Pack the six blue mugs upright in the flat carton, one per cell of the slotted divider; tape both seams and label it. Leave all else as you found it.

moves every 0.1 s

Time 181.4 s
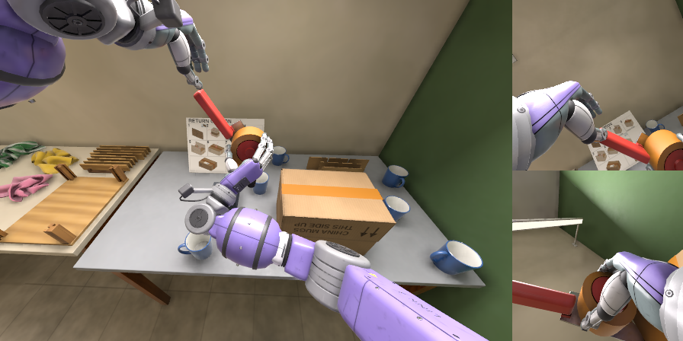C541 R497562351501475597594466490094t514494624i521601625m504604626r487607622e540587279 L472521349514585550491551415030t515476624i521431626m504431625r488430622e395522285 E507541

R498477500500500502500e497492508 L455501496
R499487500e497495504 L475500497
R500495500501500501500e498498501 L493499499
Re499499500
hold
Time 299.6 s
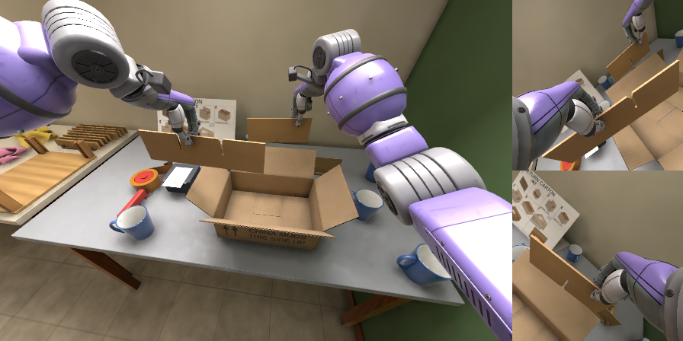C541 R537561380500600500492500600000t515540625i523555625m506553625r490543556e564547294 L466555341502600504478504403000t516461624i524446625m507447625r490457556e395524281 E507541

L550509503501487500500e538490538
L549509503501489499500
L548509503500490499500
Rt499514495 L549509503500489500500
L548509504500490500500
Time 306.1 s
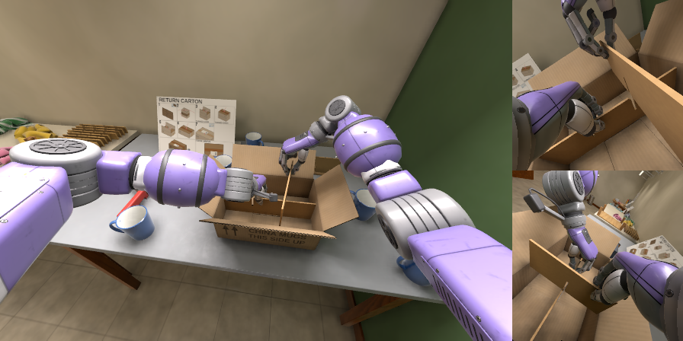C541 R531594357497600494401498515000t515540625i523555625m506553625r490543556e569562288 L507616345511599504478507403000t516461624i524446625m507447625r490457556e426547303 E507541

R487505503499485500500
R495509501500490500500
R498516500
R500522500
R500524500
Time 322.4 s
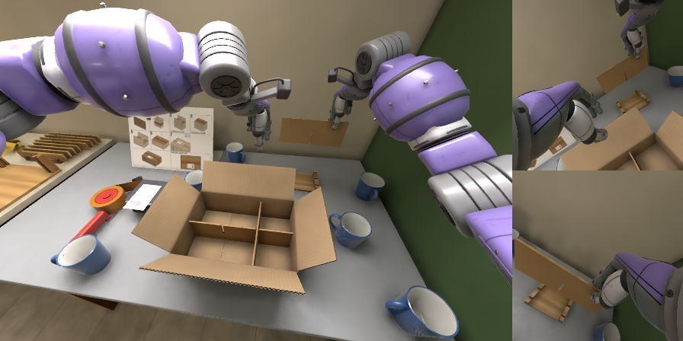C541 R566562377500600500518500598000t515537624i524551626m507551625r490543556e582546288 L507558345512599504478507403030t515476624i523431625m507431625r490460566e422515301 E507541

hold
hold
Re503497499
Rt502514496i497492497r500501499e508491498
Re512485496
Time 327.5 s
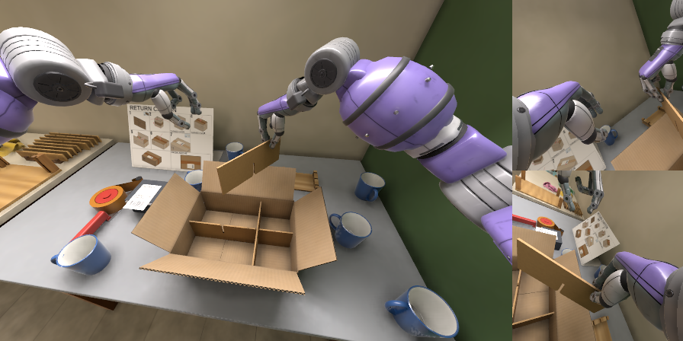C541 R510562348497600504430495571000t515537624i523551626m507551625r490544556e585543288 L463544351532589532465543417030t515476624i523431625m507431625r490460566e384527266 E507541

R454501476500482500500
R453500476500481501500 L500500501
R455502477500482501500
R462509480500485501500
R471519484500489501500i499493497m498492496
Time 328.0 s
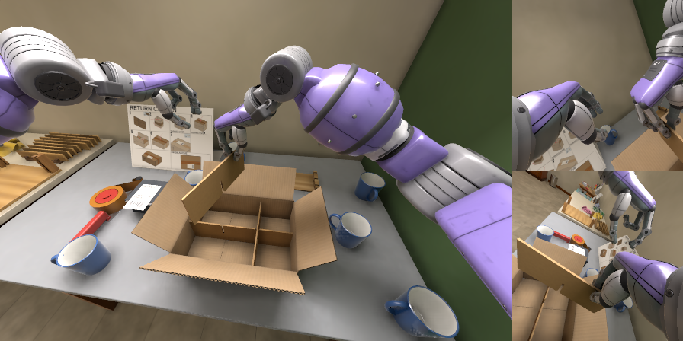C541 R487565336496600503411495546000t515537624i523551626m507551625r490544556e573545292 L464544351532589532465542416030t515476624i523431625m507431625r490460566e385527266 E507541

R483534491500493501500
R494547497e502524494
R500554500
R501549500
R501530500
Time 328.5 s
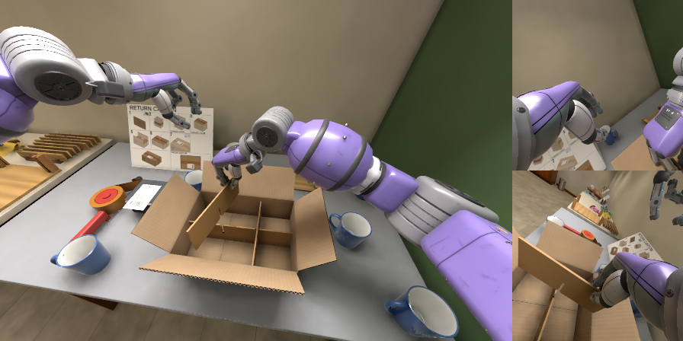C541 R484589335495600503410494542000t515537624i524551626m505551625r490544556e572557289 L464544351532589532465542416030t515476624i523431625m507431625r490460566e385527266 E507541

R500511500
hold
R500500500
hold
hold
L500501499
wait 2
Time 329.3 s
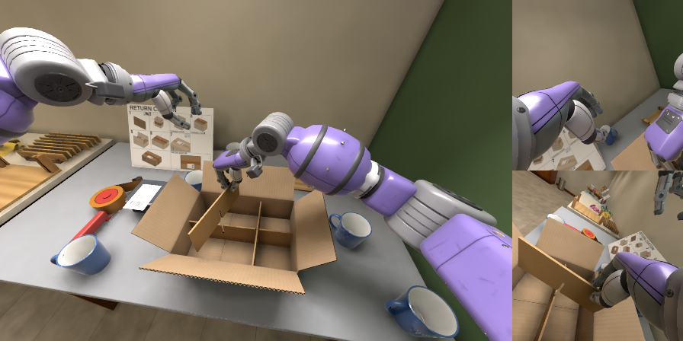C541 R484590335495600503410494542000t515537624i524551626m505551625r490544556e572559289 L464545351532589532465542416030t515476624i523431625m507431625r490460566e384527266 E507541

hold
R496507501500494499500t501514495i497492497m500493496
R492513501500487499500
R490512501500484499500 L500500500
R491507502500484500500
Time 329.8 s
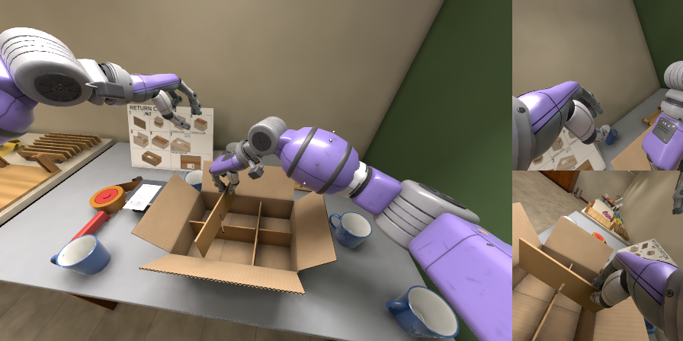C541 R481594335496600502403495526000t515537624i523551626m506551625r490544556e568560290 L464545351532589532465542416030t515476624i523431625m507431625r490460566e385527266 E507541

R493505502501487500500
R495507501500490500500
R497512500500494500500
R499516500
R500520500
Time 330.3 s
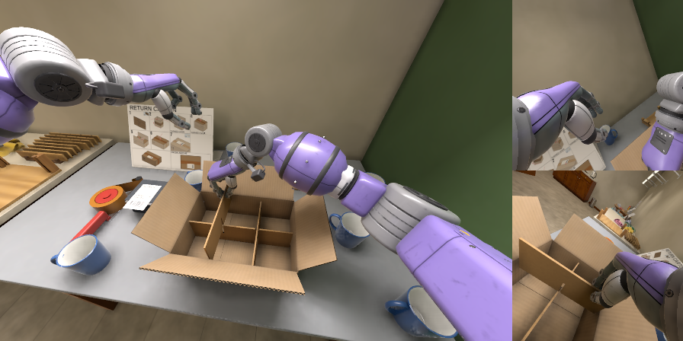C541 R479600336495600502401495513000t515537624i523551626m506551625r490544556e564562290 L464545351532589532465542416030t515476624i523431625m507431625r490460566e385527266 E507541

R501520500
R500514500
hold
hold
hold
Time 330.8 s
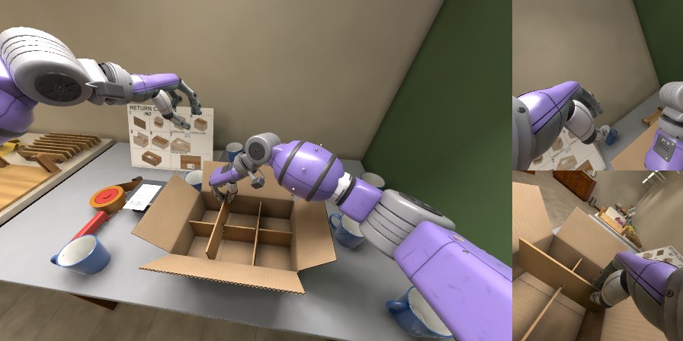C541 R479604336495600502401495513000t515537624i523551626m506551625r490544556e563564289 L464544351532589532465542416030t515476624i523431625m507431625r490460566e385527266 E507541

hold
R500502500
R500504500
R500506500
R500506500
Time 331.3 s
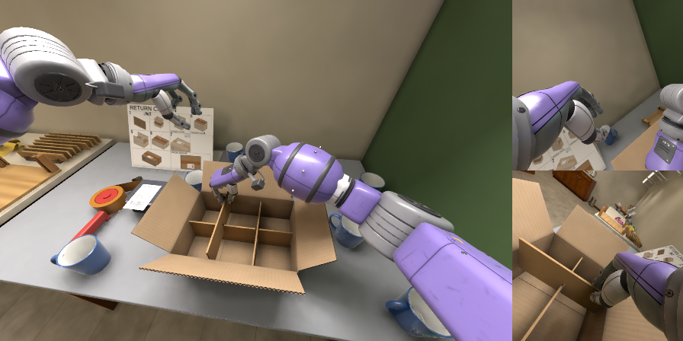C541 R479606336495600502401495513000t515537624i523551626m506551625r490544556e563565288 L464545351532589532465542416030t515476624i523431625m507431625r490460566e384527266 E507541

R500506500
R500505500
R500506500
R500506500
R500506500499500500500
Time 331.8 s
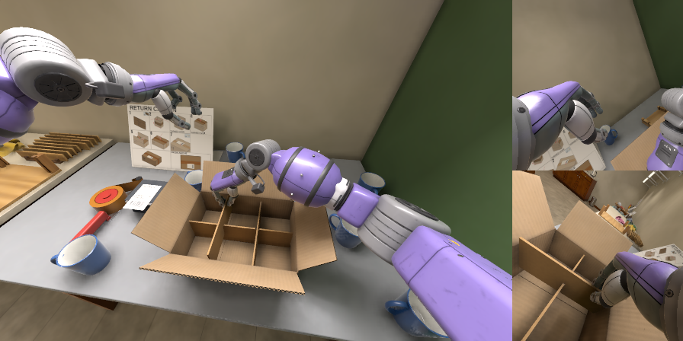C541 R480609336495600502401495513000t515537624i523551626m506551625r490544556e563567288 L464545351532589532465542416030t515476624i523431625m507431625r490460566e384527266 E507541

R500506500t500513495m500493497
R500506500e500499500
R500506500
R501505500
R500506499
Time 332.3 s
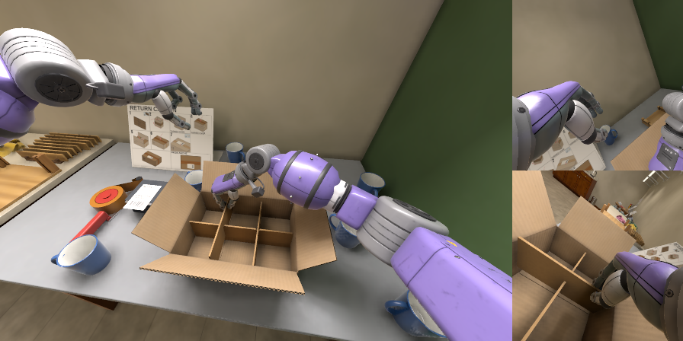C541 R480612336495600501401495513000t514537624i523551626m506551626r490544556e562567288 L464545351532589532465542416030t515476624i523431625m507431625r490460566e384527266 E507541

R500505500
R500506500
R500506500
R500506500
R500506500
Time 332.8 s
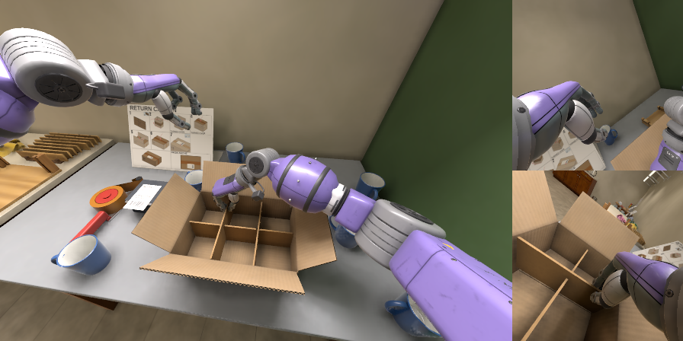C541 R480616336495600501401495513000t514537624i523551626m506551626r490544556e562569287 L464545351532589532465542416030t515476624i523431625m507431625r490460566e384527266 E507541

R500506500
R500506500
R500505500499499500500
R500503500
R500501500500500500500
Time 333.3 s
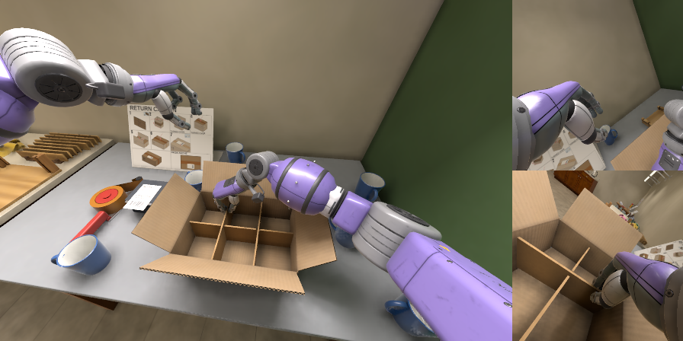C541 R480618336495600501401495512000t514537624i523551626m506551626r490544556e561570287 L464545351532589532465542416030t515476624i523431625m507431625r490460566e385527266 E507541

R500500500
hold
Rt500510497i499495498m499495497
Rt500503499i500498499m500499499
Rt500499500i500501500m500501500
Rt500499500i500501500m500501500
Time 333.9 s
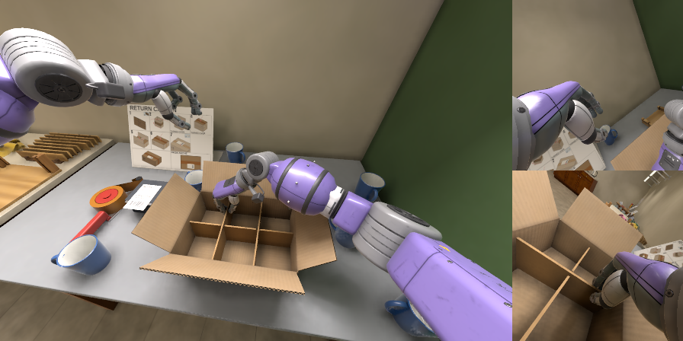C541 R479618336495600501401495512002t514535624i524552626m506552626r490544556e561570286 L464545351532589532465542416030t515476624i523431625m507431625r490460566e384527266 E507541

Rt500498500i500502500m500502500
Rt500498500i500502500m500502500
Rt500494500i499508500m500508500r500499502
Rt500489500i499513500m500514500r500498506
Rt501489500i500515500m500514500r500497506
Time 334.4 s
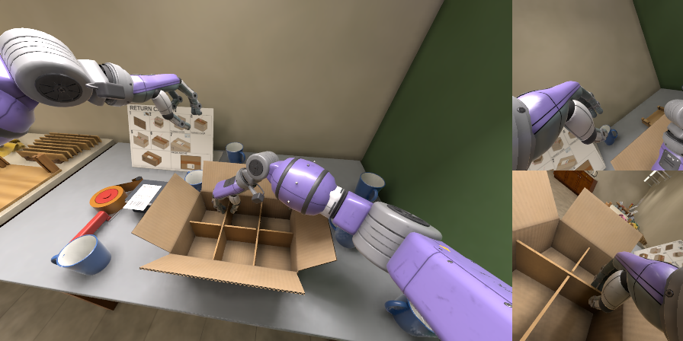C541 R480618336495600501401495513021t514527624i523563626m506564626r490542559e561570286 L464545351532589532465542416030t515476624i523431625m507431625r490460566e384527266 E507541

Rt501494500i501509500r500498507
Rt500499500
Rt500501500r500500503
Rr500500502
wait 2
R500487500
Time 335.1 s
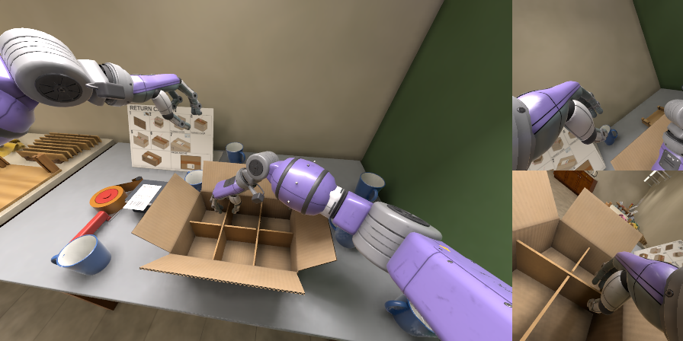C541 R480618336495600501401495513030t515524624i524569626m506570626r490540566e561570286 L464545351532589532465542416030t515476624i523431625m507431625r490460566e384527266 E507541

R500474500
R500464500
R500461500
R500454500
R500450500e504474510
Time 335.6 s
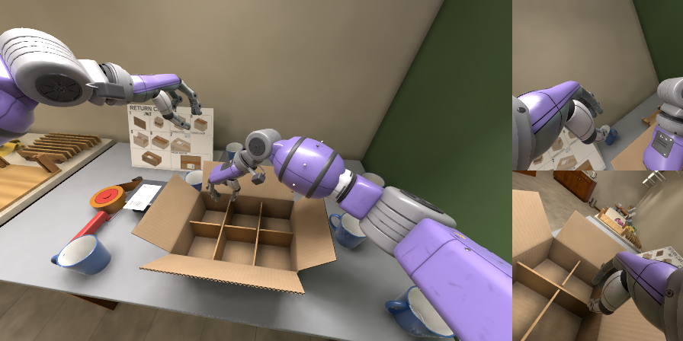C541 R480602336495600501401495513030t515524624i524569626m506570626r490540566e563562290 L464545351532589532465542416030t515476624i523431625m507431625r490460566e384527266 E507541

R500448500e502471510
R500449500e499472509
R499449500
R499449500
R500448500
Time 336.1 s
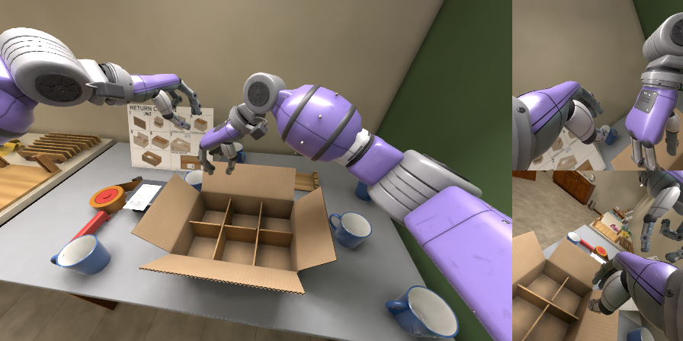C541 R479571336495600501401495512030t515524624i524569626m506570626r490540566e563547294 L464545351532589532465542416030t515476624i523431625m507431625r490460566e384527266 E507541

R500452500
R500471500
R500490500
hold
hold
R500500500 Li500499500
